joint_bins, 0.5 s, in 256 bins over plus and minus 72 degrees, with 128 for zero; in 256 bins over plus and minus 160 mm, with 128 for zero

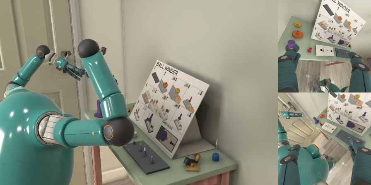R joints 66 97 21 126 -42 88 -40, 222 -196 1336, 44 60 -67, 55 -77 -32, 126, tips 0 -75 146, 12 74 147, -12 74 147. L joints 23 78 36 129 -79 82 -46, 382 295 1214, 66 -48 -58, -26 -87 43, 126, tips 0 75 145, 12 -74 147, -12 -74 147. Torso joints 480. Base. Camera -387 -1323 1722, 55 77 -33, 81 -59 -3

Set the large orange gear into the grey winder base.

128 127 130 128 128 129 129 255 128 128 128 128 128 128 128 128 128 128 128 129 129 128 128 129 255 128 128 128 128 128 128 128 128 128 128 202 142 102
